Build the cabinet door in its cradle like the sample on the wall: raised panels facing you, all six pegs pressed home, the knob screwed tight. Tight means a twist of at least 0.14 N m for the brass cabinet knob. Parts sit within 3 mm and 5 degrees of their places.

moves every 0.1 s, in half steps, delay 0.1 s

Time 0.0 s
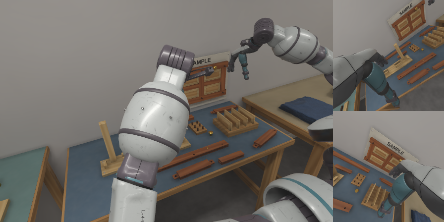C530 R592593503500600499469501595119t521486652i530630654m506630655e702589467 L501590402500600501530501405119t521514652i530370654m506370654e475601288

hold
R500496500e497504503 L501496498
R501486498e487512510 L501486498e505484493
R502472496e481512514 L501474498e507466488
R502462496e479502513 L501462498e509452484
R501452498e477490508 L501452498502500501500e509444484
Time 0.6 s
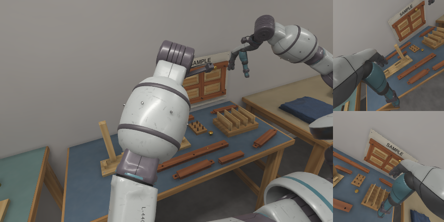C530 R592589503500600499469501595119t521486652i530630654m506630655e700591468 L501586402501600501530500405119t521514652i530370654m506370654e476598287

R501446498e474486506 L501446498e512436486
R500448500e477480503 L501446498e512438486
R500456500e482476501 L500452500e509444489
R499456502e485474500 L500456500e508446490
R499454502e486472498 L500456500e508446490
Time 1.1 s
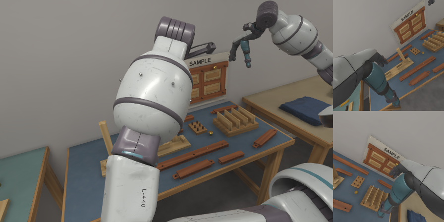C530 R592576503500600499469501595119t521486652i530630654m506630655e694587469 L501573401500600501530501405119t521514652i530370654m506370654e479582284

R500458500e487474499 L500458500e508450492
R501462498e489476500 L500462500e506454492
R498460499e489474500 L500460500e506452492
R499454502e487470499 L500454500e508446492
R500454500e488470497 L498454499e508446492
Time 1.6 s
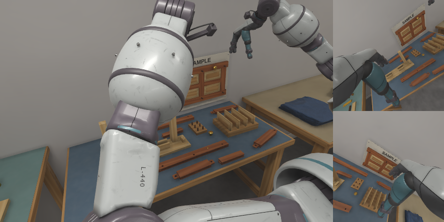C530 R592564503500600499469500595119t521486652i530630654m506630655e691580469 L501562401500600501530501405119t521514652i530370654m506370654e481569281

R500454500e487470499 L500452500e508446492
R500456500e486470498 L500454500e508446492
R499456502e486472498 L499454502e508446492
R499458502e484474498 L499456502e508448492
R499462502e483478499 L499460502e508450492
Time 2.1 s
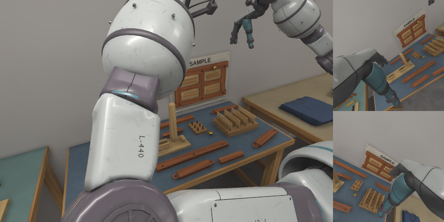C530 R592552503500600499469501595119t521486652i530630654m506630655e687572469 L501550401500600501530501405119t521514652i530370654m506370654e483554280

R500468500e483484499 L499468502e505454493
R499478502e487490501 L499478502e500462494
R498492504e491496501 L499488502500500500500
R498502504e493504501 L499498502
R499506502498500499500 L499504502
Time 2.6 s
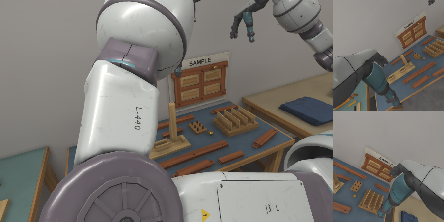C530 R592547503500600500469500595119t521486652i530630654m506630655e684568468 L501544402500600501530501405119t521514652i530370654m506370654e484544278

hold
L500496500500500500500
hold
B500501500
B500505501
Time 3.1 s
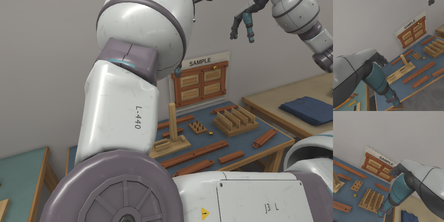C530 R592547503500600499469501595119t521486652i530630654m506630655e683569469 L501544402500600501530501405119t521514652i530370654m506370654e484544278

B501510502
B501515502
B501520503
B502524504
B502528505
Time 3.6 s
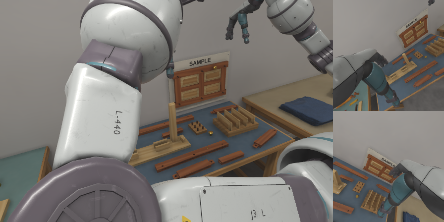C530 R584547501500600499468501595119t521486652i530630654m506630655e677569467 L494544399500600501531501405119t521514652i530370654m506370654e479544276

B502531505
B502534505
B503536506
B503538506
B502539507
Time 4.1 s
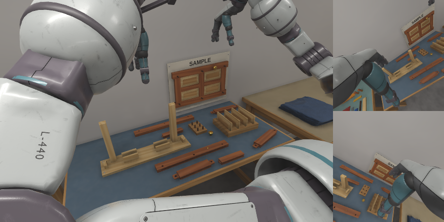C530 R564547496500600499467501594119t521486652i530630654m506630655e658569464 L475544392500600501533501406119t521514652i530370654m506370654e463544269

B502539506
L501500498 B503539506
B503538506
B502536506
B502533506
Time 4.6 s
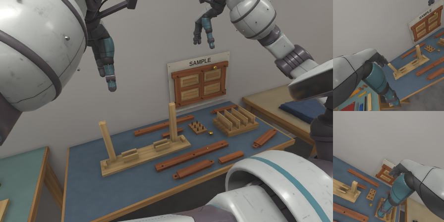C530 R540547489500600499464501593119t521486652i530630654m506630655e635569459 L454544383500600501535501406119t521514652i530370654m506370654e445544260

B502530505
B502527504
B502523504
B501519503
B501514502
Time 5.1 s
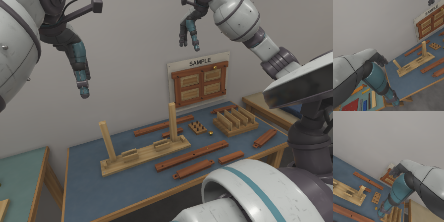C530 R523547484500600499463501593119t521486652i530630654m506630655e618569455 L439544376500600501537501407119t521514652i530370654m506370654e431544252

B501509501
hold
hold
hold
Rt504502501i500503499
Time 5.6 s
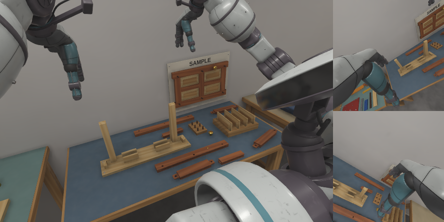C530 R520547483500600499463501593119t521486652i530630654m506630655e613569454 L436544375500600501537501407119t521514652i530370654m506370654e427544250

Rt538525503i501512495m500509499
Rt569562489i504530484m500522495
Rt567594464i506538474m500540486
Rt523606444i506532473m501546475
Rt482582451m501533478
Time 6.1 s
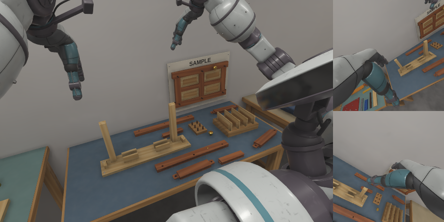C530 R519547483500600499463501593081t600563630i535665633m506664645e613569454 L436544375500600501537501407119t521514652i530370654m506370654e428544250

Ri502507492m500516486
Rt484515491i501503497m500506494
Rt492505498m500502498
R501510507500496496500t496503499e512494499
R507530521498490490500t497502500e530488499
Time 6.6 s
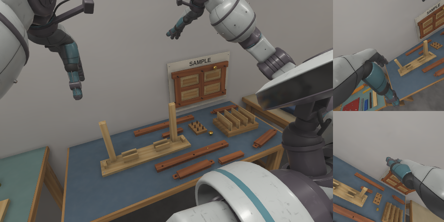C530 R520547483500600499462501593036t574627593i538677620m506690626e613569454 L436544375500600501537501407119t521514652i530370654m506370654e428544250

R515554541497484483500e548478497
R521572557498478477500t501500500e556470495
R525590566498474472500e555474494
R529598572497470470500t499501499e537496498
R529604577497468470500t497502500e515520505
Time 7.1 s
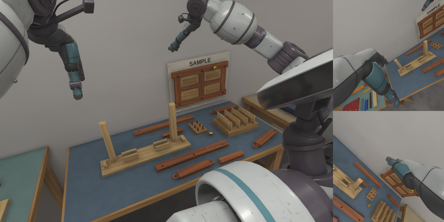C530 R525564495520598499448512584036t575627592i538677620m506690626e624563453 L436544375500600501537501407119t521514652i530370654m506370654e428544250

R526608578498468468500
R527606576498470468500t499500500
R528608574496470467500
R528604574498468468500
R529604572498468468500e483530507
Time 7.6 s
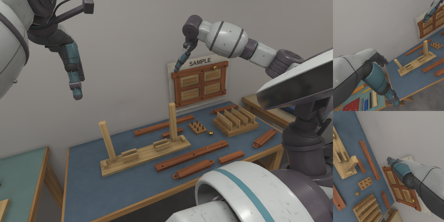C530 R533591515548588505433532566035t572628592i538677620m506690626e623571455 L436544375500600501537501407119t521514652i530370654m506370654e428544250

R529606571499468466500e482530504
R529606571499468466500e480532504
R527600572498468468500
R531616572496468467500
R529604572498468468500
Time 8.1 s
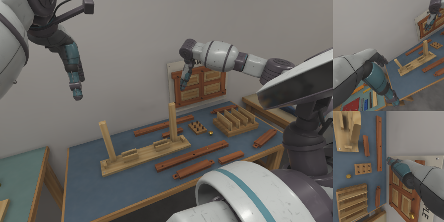C530 R542618534568570520430555545035t572628592i538677620m506689626e617580456 L436544375500600501537501407119t521514652i530370654m506370654e427543250

R529606572498468468500
R530608569498466468500
R530606569498466468500
R529602566498470468500
R526594555500474473500
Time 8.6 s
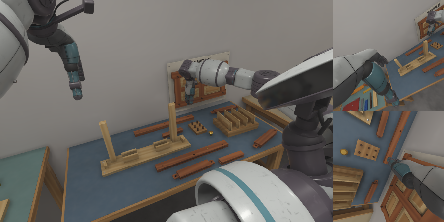C530 R550645554577550539439575524035t572628592i538677620m506689626e607592456 L436544375500600501537501407119t521514652i530370654m506370654e427543250

R521582542501478480500
R521572530499486488500
R517560520499492493500
R514546512
R507532504
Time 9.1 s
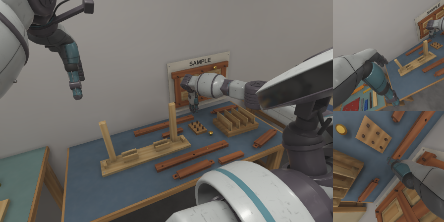C530 R556663564578539549448584516035t572628592i538677620m506689626e599603455 L436544375500600501537501407119t521514652i530370654m506370654e427543250

R504514502
R500504500
hold
hold
hold
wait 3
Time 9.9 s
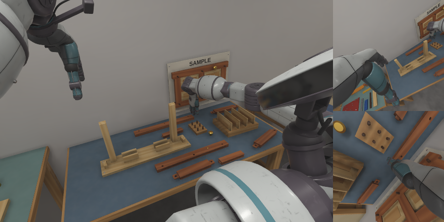C530 R556667564578539549447584516035t572628592i538677620m506689626e600606454 L436544375500600501537501407119t521514652i530370654m506370654e427543250

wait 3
R505514503
R511526505
R513534506
R508530506
R507526504
R505522503e503504499
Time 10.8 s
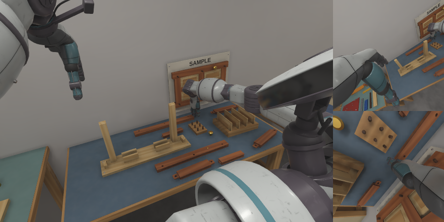C530 R559672565578539549448584516035t572628592i538677620m506689626e599609454 L436544375500600501537501407119t521514652i530370654m506370654e427543250

R504514500499500502500
hold
Ri500501499
Ri500500499
Ri500501499m501502498
